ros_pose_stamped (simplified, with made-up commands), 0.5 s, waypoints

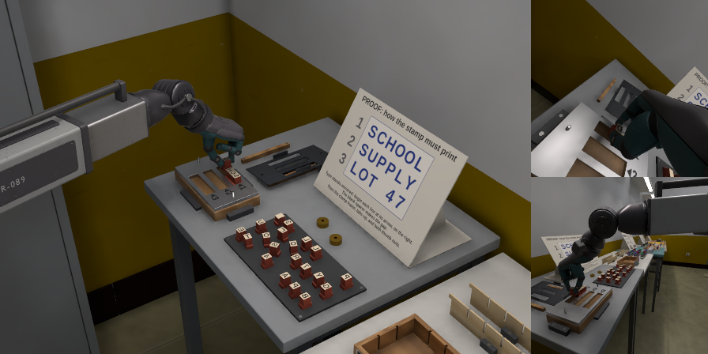R 698 296 65, 0 0 -100, 99 12 0, 0, tips 16 37 121, 16 63 122, 7 33 70, -8 29 64, -17 31 57. Base. Camera 237 -1026 963, 32 76 -56, 91 -41 -4
pose: {position: {x: 0.6979, y: 0.2965, z: 0.0654}, orientation: {x: -0.662, y: -0.749, z: -0.001, w: 0.001}}
gripper: {position: 0.0000}
thumb: {thumb_x: 0.0159, thumb_y: 0.0371, thumb_z: 0.1206}
index: {index_x: 0.0159, index_y: 0.0632, index_z: 0.1221}
middle: {middle_x: 0.0067, middle_y: 0.0328, middle_z: 0.0701}
ring: {ring_x: -0.0075, ring_y: 0.0290, ring_z: 0.0637}
little: {little_x: -0.0171, little_y: 0.0313, little_z: 0.0566}
base: {forward: 0.0000, left: 0.0000, turn_left: 0.000}

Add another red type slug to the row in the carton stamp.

pose: {position: {x: 0.6921, y: 0.2919, z: 0.0559}, orientation: {x: -0.647, y: -0.756, z: -0.075, w: -0.068}}
thumb: {thumb_x: 0.0173, thumb_y: 0.0470, thumb_z: 0.1167}
index: {index_x: 0.0170, index_y: 0.0530, index_z: 0.1195}
middle: {middle_x: 0.0066, middle_y: 0.0325, middle_z: 0.0704}
ring: {ring_x: -0.0078, ring_y: 0.0288, ring_z: 0.0628}
little: {little_x: -0.0165, little_y: 0.0314, little_z: 0.0574}
